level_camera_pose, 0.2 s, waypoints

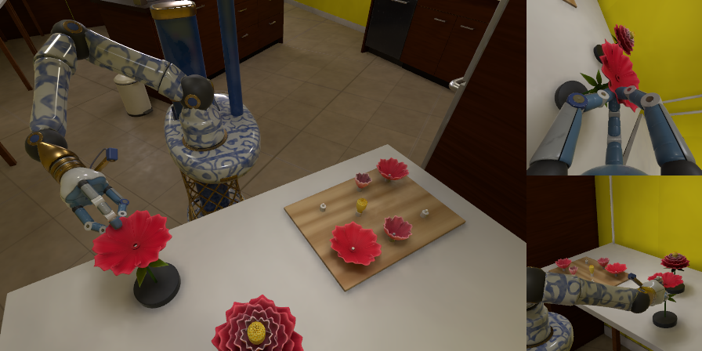R -300 440 332, 72 32 -61, -46 -44 -77, 0, tips 0 -7 145, 9 5 146, -5 3 146. Base. Camera 619, -2 69 73, 100 3 0
R425610333572532439454456423000t500500500i500500500m500500500 B500500500

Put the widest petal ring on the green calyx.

R424612333573530439453457423000t500509495i487493492m512494492
